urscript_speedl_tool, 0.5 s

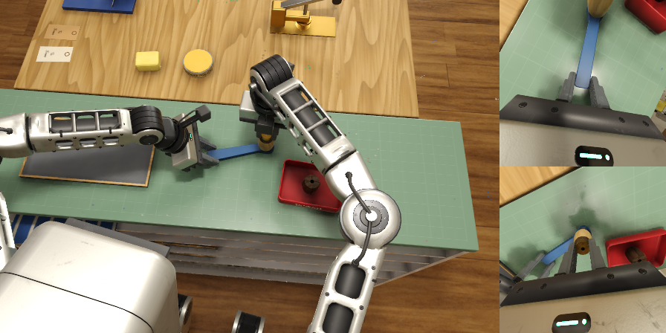R 38 768 410, 0 100 0, 98 0 -21, 23. L -89 826 383, 51 85 10, 20 0 -98, 27. Base. Camera 843, 0 92 39, 100 0 0

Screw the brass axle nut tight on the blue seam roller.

speedl(in_tool([0.001, 0.001, 0.000, -0.01, -0.01, 2.09]), a=5) # right
rq_move(255) # right
speedl(in_tool([0.000, 0.000, 0.000, 0.00, 0.00, 0.00]), a=5) # left
rq_move(255) # left
set_base([0.000, 0.000, 0.000])
